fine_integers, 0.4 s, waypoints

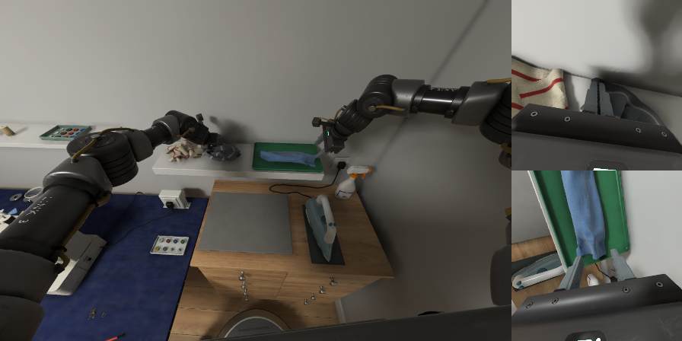R 659 -310 1216, 43 15 -89, 90 -13 41, 50. L 836 144 1147, 69 -10 -72, -15 -99 0, 2. Base. Head -5 45. Camera 131 -7 1645, 70 -6 -71, -9 -100 0
65876,-31038,121644,21473,19386,6365,5037,83572,14370,114653,28551,-2140,11532,170,0,0,0,-874,7870

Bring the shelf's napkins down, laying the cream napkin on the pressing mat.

65612,-30481,122129,21539,19451,6257,5037,83278,14295,115824,28657,-2203,11414,285,0,0,2,-869,7870
